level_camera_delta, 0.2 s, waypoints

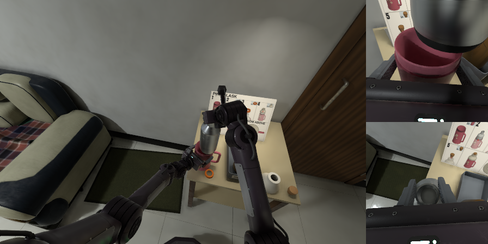R 119 482 457, -13 76 63, 98 0 20, 41. L 115 765 458, 68 31 66, 70 0 -72, 105. Base. Camera 905, 0 74 67, 100 0 0

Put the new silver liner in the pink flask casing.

R498500507499500500490 L500499500500500500489 B500500500
